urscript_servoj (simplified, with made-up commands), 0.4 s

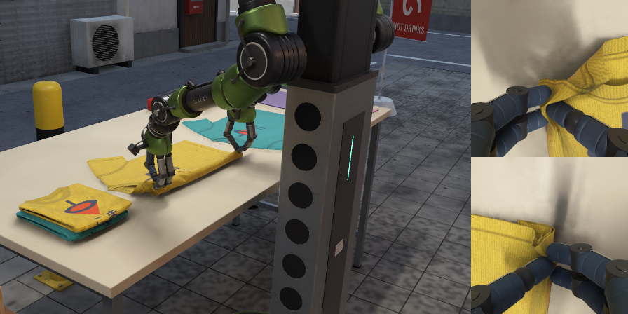R joints 2 -36 104 24 -30 149, 258 -196 40, 0 5 -100, -97 -23 -1, 0, tips 0 -5 142, 12 6 144, -12 6 144. L joints -12 -35 103 9 -28 171, 267 167 40, 0 -4 -100, 96 -27 1, 0, tips 0 6 143, 12 -7 145, -12 -7 145. Torso joints 812. Base. Camera -601 1137 603, 51 -78 -35, -83 -56 4
right: servoj([0.0311, -0.6346, 1.8073, 0.4257, -0.5249, 2.5962])
right: rq_move(255)
right: set_thumb([0.000, -0.005, 0.142])
right: set_index([0.012, 0.006, 0.144])
right: set_middle([-0.012, 0.006, 0.144])
left: servoj([-0.2097, -0.6062, 1.7982, 0.1501, -0.4890, 2.9903])
left: rq_move(255)
left: set_thumb([0.000, 0.006, 0.143])
left: set_index([0.012, -0.007, 0.145])
left: set_middle([-0.012, -0.007, 0.145])
set_torso([0.812])
set_base([0.000, 0.000, 0.0000])

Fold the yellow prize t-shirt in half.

right: servoj([0.0412, -0.6573, 1.7678, 0.4855, -0.4740, 2.5230])
right: set_thumb([0.000, 0.008, 0.134])
right: set_index([0.012, -0.004, 0.139])
right: set_middle([-0.012, -0.004, 0.139])
left: servoj([-0.2400, -0.6288, 1.7598, 0.1240, -0.4246, 3.0329])
left: set_thumb([0.000, -0.009, 0.135])
left: set_index([0.012, 0.006, 0.138])
left: set_middle([-0.012, 0.006, 0.139])
